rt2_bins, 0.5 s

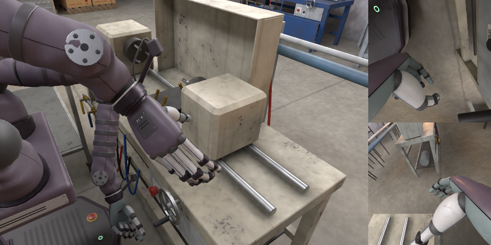R 419 -467 972, 73 4 -68, -19 -95 -25, 114, tips 15 -24 137, 21 109 141, 4 109 141, -13 110 136, -28 111 118. L 330 -271 462, 20 -95 -24, 23 -19 96, 10, tips 15 -23 140, 15 -61 140, 7 -35 80, -9 -32 71, -22 -32 63. Camera 175 -791 1301, 44 69 -57, 84 -54 0

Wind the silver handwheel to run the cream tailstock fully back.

0 128 128 128 128 128 128 0 128 128 128 128 128 128 128 128 128 128 128 128 128 128 128 133 111 157 153 130 127 231 128 128 128 128 128 128 128 128 128 128 128 128 128 128 128
